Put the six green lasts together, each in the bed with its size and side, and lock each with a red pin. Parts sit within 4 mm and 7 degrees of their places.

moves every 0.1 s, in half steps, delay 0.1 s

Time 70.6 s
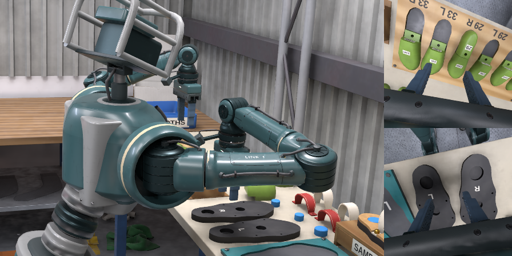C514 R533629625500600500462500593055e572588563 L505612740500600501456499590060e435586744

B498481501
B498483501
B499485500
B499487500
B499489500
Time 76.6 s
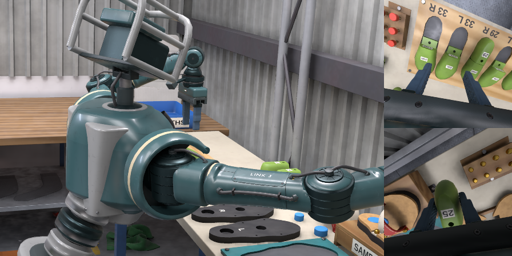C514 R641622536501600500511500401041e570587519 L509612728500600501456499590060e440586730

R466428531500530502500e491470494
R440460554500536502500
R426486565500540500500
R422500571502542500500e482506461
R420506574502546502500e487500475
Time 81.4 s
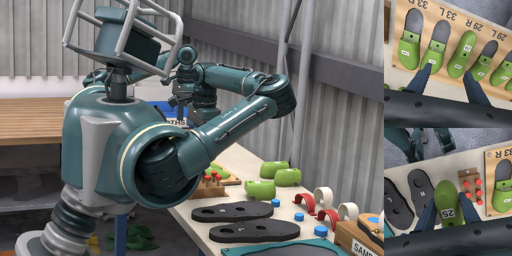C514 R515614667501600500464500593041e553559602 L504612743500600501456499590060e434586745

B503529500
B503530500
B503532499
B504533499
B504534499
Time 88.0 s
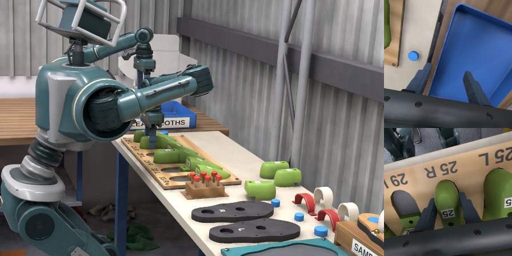C514 R474647789500600499465501594041e512574727 L462612865500600501458499591060e392586869

R500500500498502500509
R500500500500500500500
hold
R500498500
R500486500
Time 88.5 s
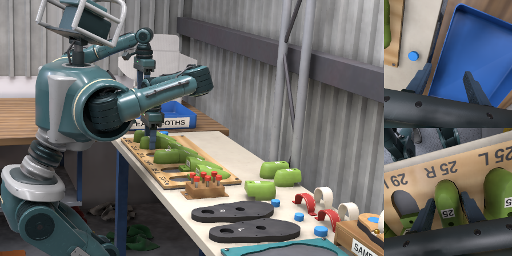C514 R474647789500600498466501594050e512574727 L462612865500600501458499591060e392586869

R500470500
R506446493500496500500
R514430483500488500512
R534446459500474500500
R553474438500462500500e533490426
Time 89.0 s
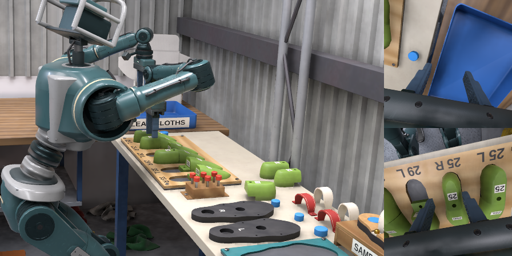C514 R476635786500600499459501591057e513570724 L462612865500600501458499591060e392586869

R566490427500454500500
R564498424500450500500
R564502424498446500500
R564500424498442500500
R564500428500438502500e513516407
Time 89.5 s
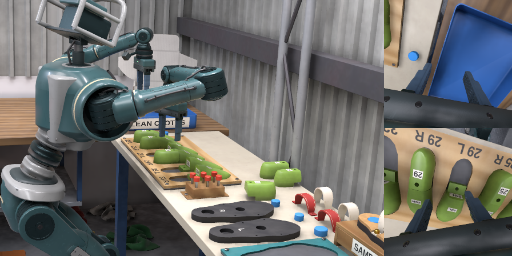C514 R494633765501600499422501563062e522571699 L462612865500600501458499591060e392586869

R564500426500432502500
R564500424500426500500
R564500424498424500500
R566500427498420500500
R564500426500418500500e482516418
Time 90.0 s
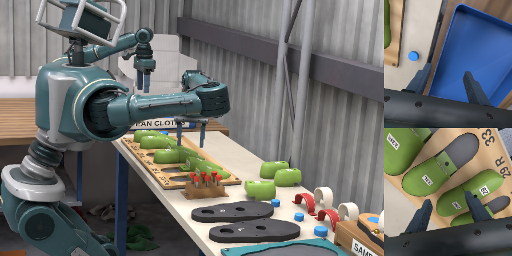C514 R511632744500600499400500500062e523577672 L462612865500600501458499591060e392586869

R564498426500420500500
R564498424500418500500
R564500424500420500500
R564500424500424500500
R564500426500428500500
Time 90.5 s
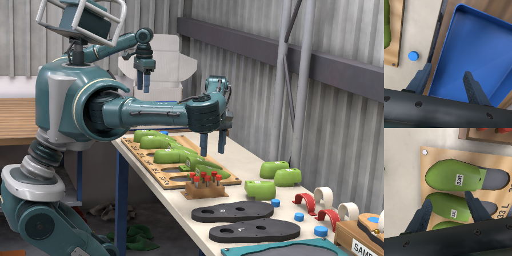C514 R528632723500600500427500431062e516583651 L462612865500600501458499591060e392586869

R564500424498432500500
R564500426500438498500e474502463
R566500425500442498500
R564500424500446500500
R562502426500452500500
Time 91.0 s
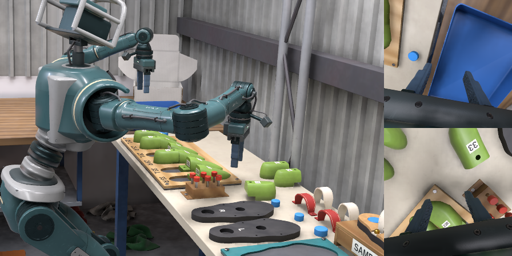C514 R546632702500600500478500402062e508586639 L462612865500600501458499591060e393586869

R561510430500458498500
R557516437498464498500
R541516454498478500500
R525512471
R511506486
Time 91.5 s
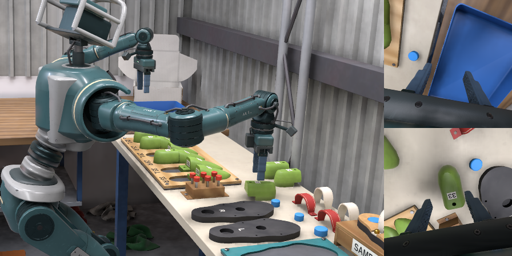C514 R560635685500600500509500400062e505589635 L462612865500600501458499591060e393586869

hold
hold
R498522502
R498544502502498498500
R498552500
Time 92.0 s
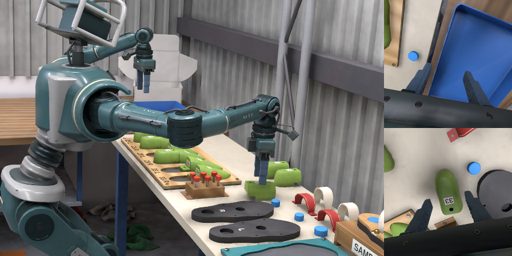C514 R560639684500600500509500400062e504589635 L462612865500600501458499591060e393586869

R500546500
R500534500e502500502
R500520500500500500460
R500506500500500500460
R500502500500500500460
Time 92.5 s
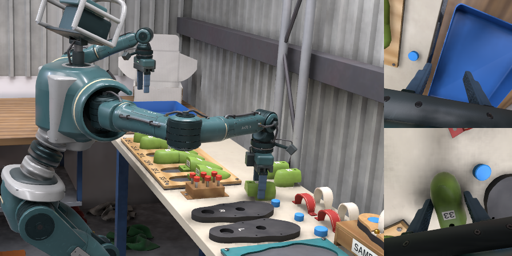C514 R560649684500600500510500400054e504591634 L462612865500600501458499591060e393586869

R500500500500500500490
R500498500500500500490
R500486500500500500490
R500468500
R500442502
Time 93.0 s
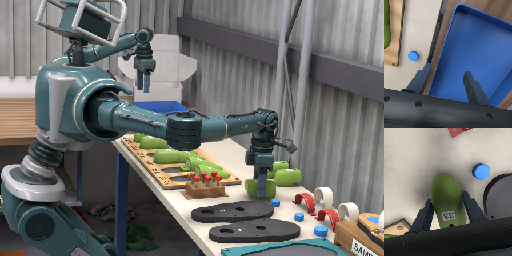C514 R560647684500600500510500400052e504591634 L462612865500600501458499591060e392586869

R495426503500504500500
R485432511500518500500
R471450520500534500500
R458474529500544502500
R451490534500550502500
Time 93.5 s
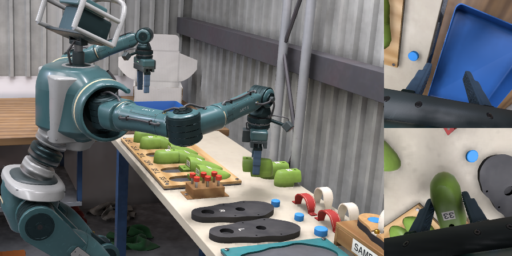C514 R556631688501600500492501400052e504588634 L462612865500600501458499591060e392586869

R446498537500554500500
R447500535500558500500
R449500536500566502500e500494500
R448500537502570502500e503490505
R448500537500574500500e505494505
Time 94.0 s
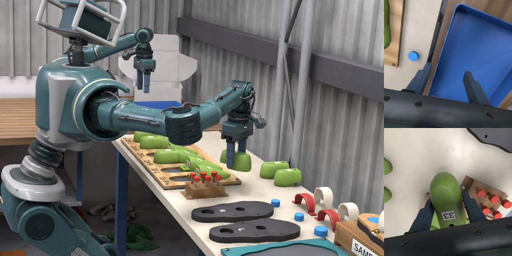C514 R541630698501600500439500421052e503587634 L462612865500600501458499591060e393586869

R449500536500578500500e506494508
R448500537500584500500
R448498537502584500500
R446498537502586502500
R447500535500584502500
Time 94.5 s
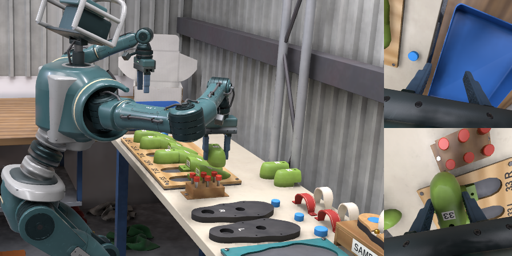C514 R527630709501600500401501485052e505585636 L462612865500600501458499591060e392586869

R449500536500582500500e515486522
R448500537500580500500e517480524
R448500537500574500500
R449498536500570500500
R449498536502564500500
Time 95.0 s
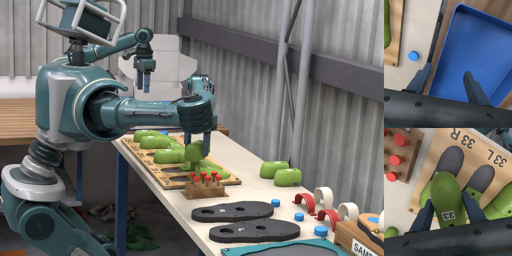C514 R513631719501600499417502556052e511582643 L462612865500600501458499591060e392586869

R449500536502558500500
R449506536500554500500
R454516532500550500500
R468534523502540502500
R480550514502530502500e510508519
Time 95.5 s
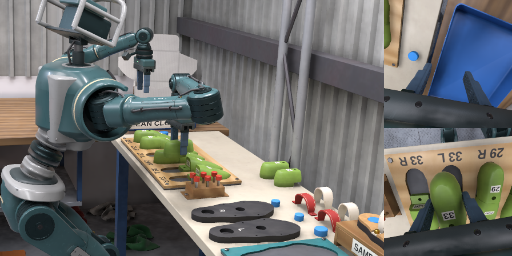C514 R499633729501600499456501590052e517578655 L462612865500600501458499591060e392586869

R491550504500516500500
R500536502
R500518500
hold
R500500500
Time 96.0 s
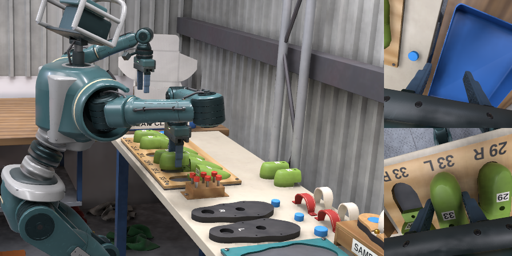C514 R498643730501600500465501594052e519581658 L462612865500600501458499591060e392586869

hold
R502500500
R506504499500500502500
R508510500499500504500
R508514500
R504514501
R500510500
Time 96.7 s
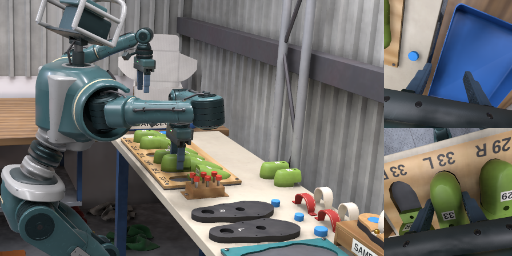C514 R499645730499600499465500594052e519583658 L462612865500600501458499591060e392586869

R500506500
R500504500
hold
hold
R500502500500500500510
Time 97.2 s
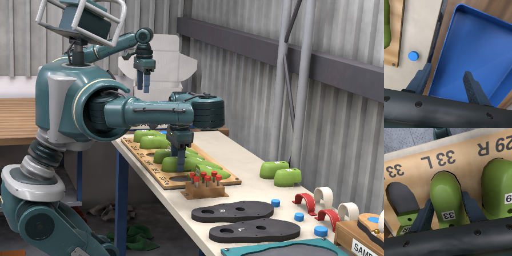C514 R499647730499600499465500594052e519584658 L462612865500600501458499591060e392586869

R500502500500500500508
hold
hold
R500492500
R500476500
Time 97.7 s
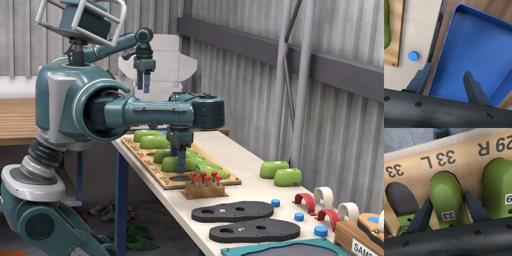C514 R499647730499600499465501594060e519584658 L462612865500600501458499591060e392586869

R506454499
R519432498
R545436494500502500497
R576464491
R599488488
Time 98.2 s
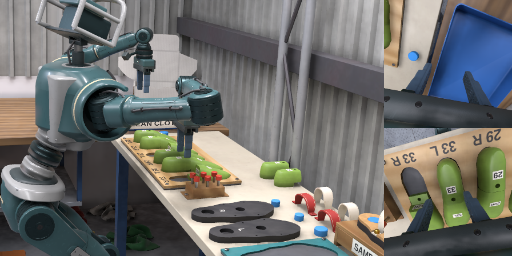C514 R507633729500600499466500594057e517579655 L462612865500600501458499591060e392586869

R606498487e494504488
R606500487e497502493
R606500487e502502502
R604502487
R607500488
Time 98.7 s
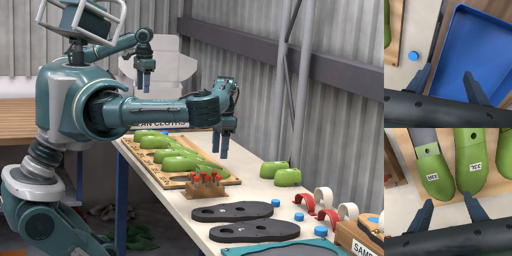C514 R536633725499600499466501594057e516580652 L462612865500600501458499591060e392586869

R606500487
R606500487500500498500
R603502489
R605502489
R603506489500500498500e517498553
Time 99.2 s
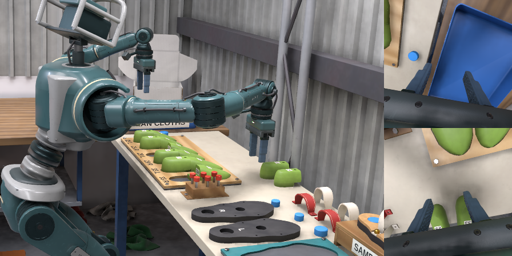C514 R565633720499600499466500594057e519582659 L462612865500600501458499591060e392586869

R599510490
R582514492
R554516496
R529510498
R512504501
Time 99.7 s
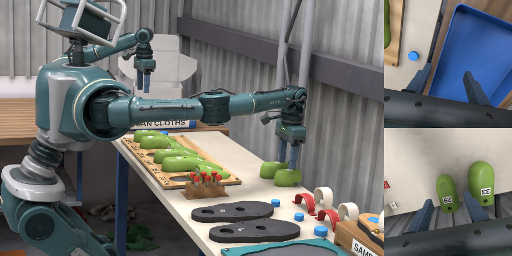C514 R585636717499600499466500594057e524584674 L462612865500600501458499591060e392586869

R504500501500500498500
R500500502
hold
hold
R500522500
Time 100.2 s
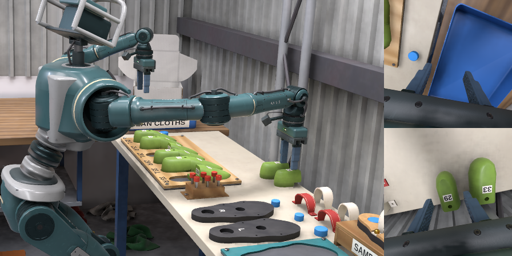C514 R586636717500600500466500594057e524584675 L462612865500600501458499591060e393586869

R500544498
R500552498
R500546498
R500532500
R502518500
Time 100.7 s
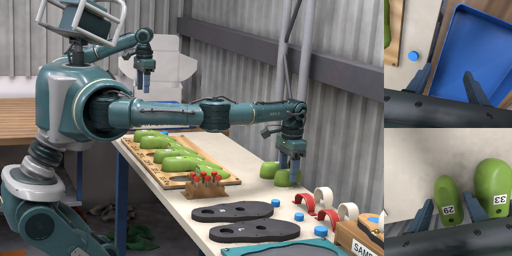C514 R586647717500600500466500594057e524589674 L462612865500600501458499591060e393586869

R500508500
R500504500
hold
R500500500500500500460
R500498500500500498460
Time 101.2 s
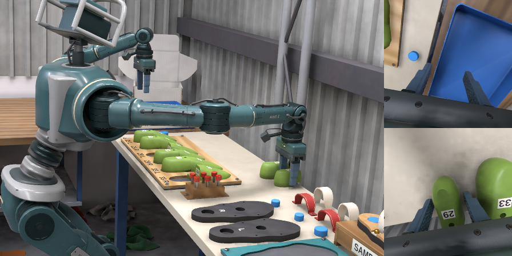C514 R586649717500600500466500594057e524590674 L462612865500600501458499591060e393586869

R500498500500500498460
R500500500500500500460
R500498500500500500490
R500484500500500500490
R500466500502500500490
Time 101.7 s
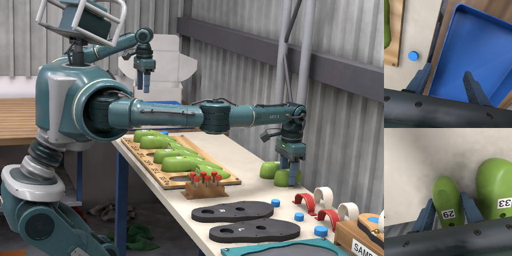C514 R586649717500600500466501594047e524590674 L462612865500600501458499591060e393586869

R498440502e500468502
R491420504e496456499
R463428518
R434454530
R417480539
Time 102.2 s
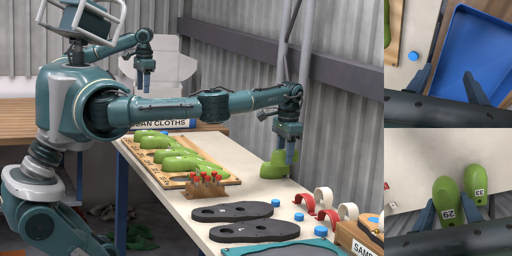C514 R581632720501600500466500594047e523582672 L462612865500600501458499591060e393586869

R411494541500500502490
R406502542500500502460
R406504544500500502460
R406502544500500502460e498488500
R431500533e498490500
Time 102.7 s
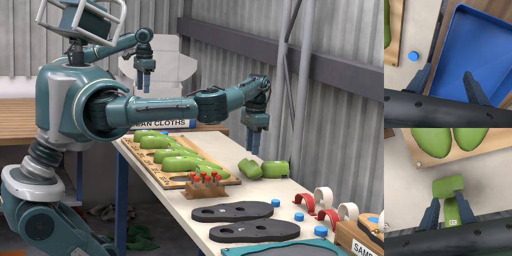C514 R556631732501600500466500594028e521581665 L462612865500600501458499591060e393586869

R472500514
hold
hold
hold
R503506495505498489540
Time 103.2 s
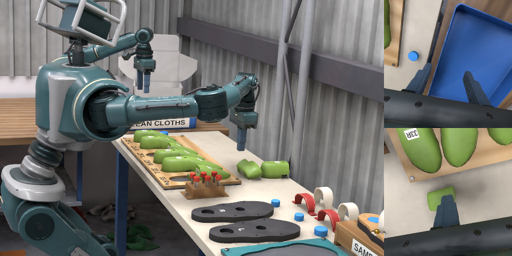C514 R550631735500600500466500594000e521579665 L462612865500600501458499591060e393586869

R507514489512498476540
R506516485515496471540
R508518483517496469540
R510518484517496469540
R509516486518496467540
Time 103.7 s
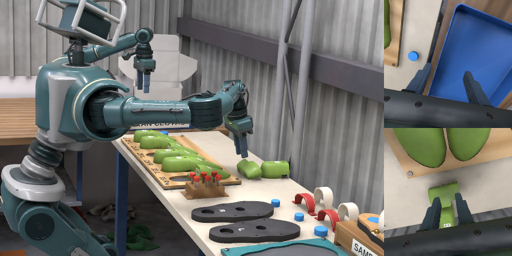C514 R551634732524596512463498593032e517582655 L462612865500600501458499591060e392586869

R507514487515496471540
R505512489512496474540
R504506493507496485538
R500502498
R500500500500500500500
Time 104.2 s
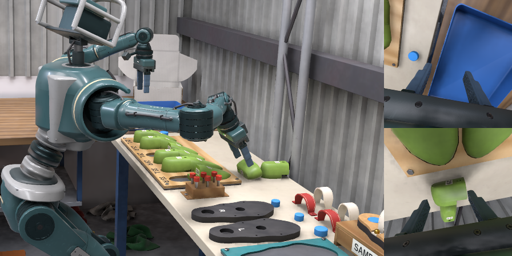C514 R553637729543587523458496591077e511587643 L462612865500600501458499591060e392586869

hold
R502502500
R509516504502500500500
R518534510
R522542511502500500500
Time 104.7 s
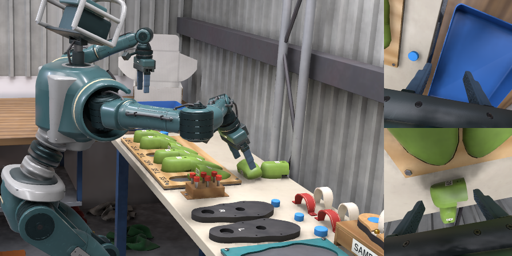C514 R554640730543587524459495591092e511587643 L462612865500600501458499591060e392586869

R522542513504500501500e509506514
R516532510
R509516506500500500460
R502506502500500500460
R500502500500500500460
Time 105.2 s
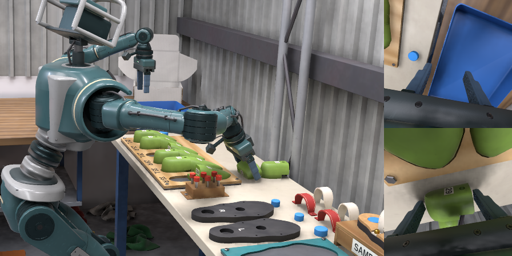C514 R558648732542587525459494591086e514589647 L462612865500600501458499591060e393586869

R500500500500500500460
R500498500500500500490
R500486500500500500490
R500470500500500500490
R500442500
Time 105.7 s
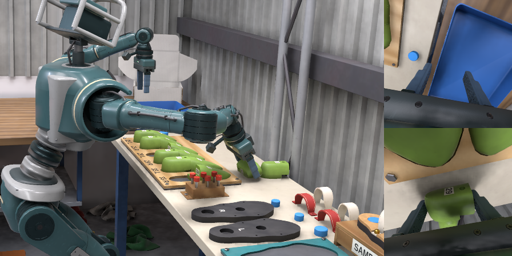C514 R558646732542587525459494591079e514589647 L462612865500600501458499591060e393586869

R500416500502500502500
R495418511504506511500
R491434523507516522500
R484462544511524533500
R479486563515530540500e526484557
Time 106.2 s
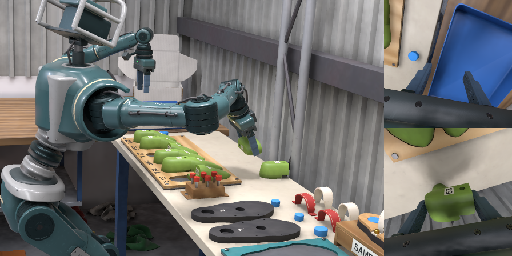C514 R557627736534590526468485593079e514584649 L462612865500600501458499591060e393586869

R478500571516532545500e525490561
R477500575519536550500
R475498574522542556500
R475498572523544561500
R475496574523544563500
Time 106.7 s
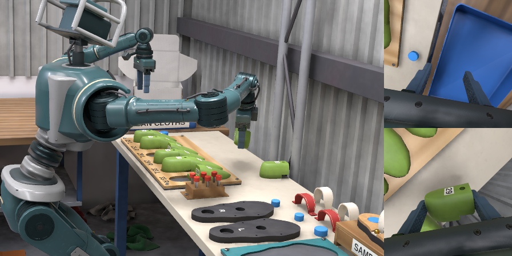C514 R551627756500593538515463592079e521583665 L462612865500600501458499591060e393586869

R476494577524546565500
R478492579524548565500
R481492576523546561500e507530530
R483494576522540556500e504528526
R484498572521538552500
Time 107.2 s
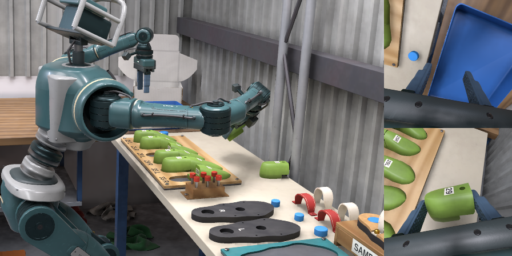C514 R545625777471571564572472564079e525591676 L462611865500600501458499591060e392586869

R489520557518534547500
R493540537515530540500
R498558520513524534500
R501564506509518525500
R500556500505510513500
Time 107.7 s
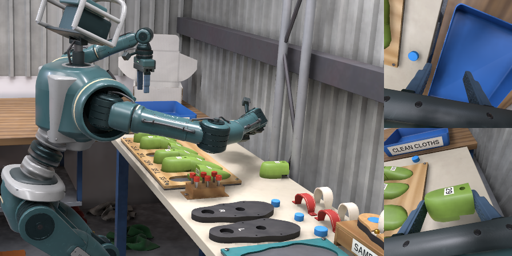C514 R543635789468547582593497537079e524604678 L462612865500600501458499591060e392586869

R500542500
R500522500
hold
hold
hold
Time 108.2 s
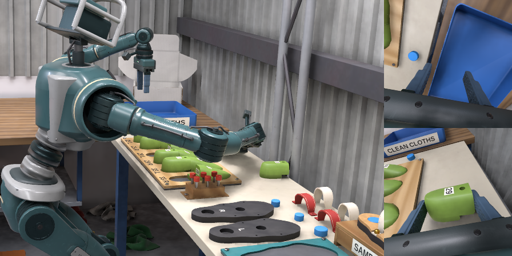C514 R543642789469545584594500534079e523611678 L462612865500600501458499591060e392586869

hold
R500502500
R500506500
R500508500
R500508500
R500510500
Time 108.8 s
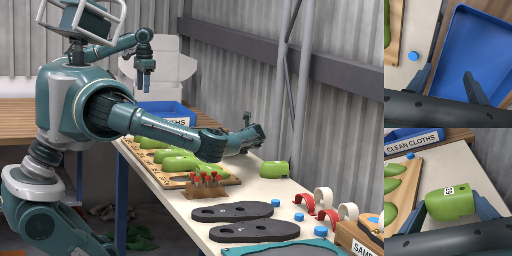C514 R543644789469545584594500535079e523611678 L462612865500600501458499591060e392586869

R500510500
R500510500
R500500500
hold
hold
